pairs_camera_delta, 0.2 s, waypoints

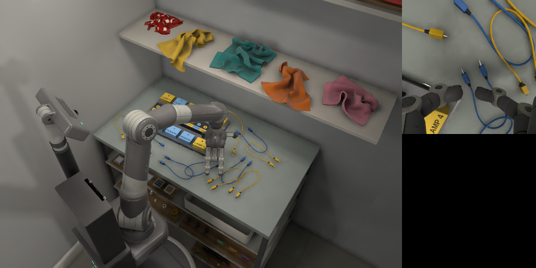R 71 103 1707, 2 71 70, -9 70 -71, 19, tips 0 -22 158, 30 122 159, 0 20 160, -30 124 157. Base. Camera 1381, 0 -67 -74

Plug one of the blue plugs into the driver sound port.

position x=+0 y=+1 z=+2 rotation rx=+0.2 ry=+0.2 rz=-0.2 grip=-1 thumb thumb_x=+0 thumb_y=+0 thumb_z=+0 index index_x=+0 index_y=+3 index_z=-3 middle middle_x=+0 middle_y=+0 middle_z=+0 ring ring_x=+0 ring_y=+0 ring_z=+0 | base forward=+0 left=+0 turn_left=+0.0
